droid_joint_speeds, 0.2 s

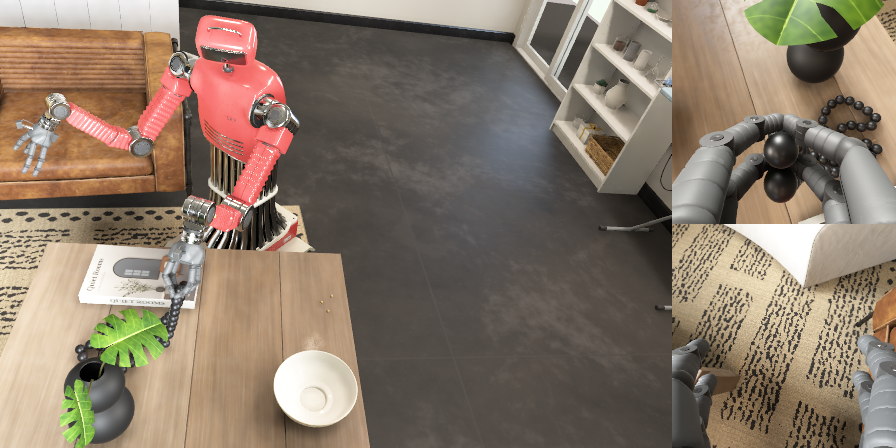R joints 45 9 17 103 0 -98 89, 660 -440 225, 55 -19 -81, -33 -95 0, 126, tips 18 -74 147, 18 74 147, -18 74 147, -18 -74 147. L joints 63 10 15 87 -7 -99 90, 729 454 301, 53 22 -82, 38 -92 0, 0, tips 18 4 145, 18 -6 145, -18 -8 145, -18 3 145. Torso joints 195. Camera 1363 1269 1488, -66 -38 -65, -60 78 16

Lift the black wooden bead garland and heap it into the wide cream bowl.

[0.00, 0.00, 0.00, 0.00, 0.00, 0.00, 0.00, 0.00, 0.000, 0.000, 0.000, 0.000, 0.000, 0.000, 0.000, 0.000, 0.000, 0.000, 0.000, 0.000, 0.00, 0.00, 0.00, 0.00, 0.00, 0.00, 0.00, 1.00, 0.000, -0.026, -0.025, 0.000, 0.035, -0.040, 0.000, 0.040, -0.035, 0.000, -0.035, -0.034, 0.000]
